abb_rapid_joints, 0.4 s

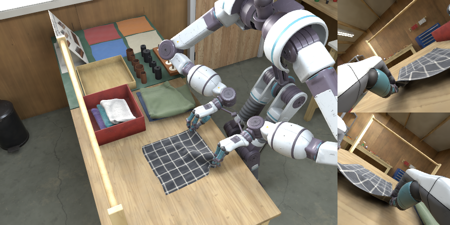R joints 70 26 -118 127 -35 -109 105, 431 36 42, 56 3 -83, 83 3 56, 0, tips 21 48 154, 27 62 155, 6 57 153. L joints 7 62 -52 135 -54 -77 102, 408 276 41, 55 14 -83, -80 -21 -56, 0, tips 22 -49 154, 25 -65 155, 6 -53 151. Torso joints 495. Base. Camera 868 1005 1221, -22 -67 -71, -94 35 -4
T_ROB_R: MoveAbsJ [70.1,26.4,-118.1,127.2,-34.8,-108.5,105.5], vmax, fine, tool0;
T_ROB_R: g_MoveTo 0.0;
T_ROB_R: Set_thumb [20.8,47.7,154.2];
T_ROB_R: Set_index [27.0,62.2,154.5];
T_ROB_R: Set_middle [6.2,57.3,152.6];
T_ROB_L: MoveAbsJ [6.8,62.2,-52.3,135.4,-53.7,-77.3,102.2], vmax, fine, tool0;
T_ROB_L: g_MoveTo 0.0;
T_ROB_L: Set_thumb [22.5,-49.4,153.7];
T_ROB_L: Set_index [25.0,-64.9,155.2];
T_ROB_L: Set_middle [6.4,-52.8,150.6];
Set_torso [495.0];
Set_base [0.0,0.0,0.0];

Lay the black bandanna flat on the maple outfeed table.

T_ROB_R: MoveAbsJ [66.8,27.9,-115.4,127.2,-38.0,-106.8,102.9], vmax, fine, tool0;
T_ROB_R: Set_thumb [24.3,77.8,142.2];
T_ROB_R: Set_index [28.8,43.0,146.7];
T_ROB_R: Set_middle [6.8,51.8,149.8];
T_ROB_L: MoveAbsJ [4.3,60.0,-53.0,135.6,-57.4,-82.8,102.7], vmax, fine, tool0;
T_ROB_L: Set_thumb [24.5,-76.9,142.1];
T_ROB_L: Set_index [28.9,-43.8,146.6];
T_ROB_L: Set_middle [6.8,-51.6,149.6];
Set_base [-0.1,0.0,0.0];
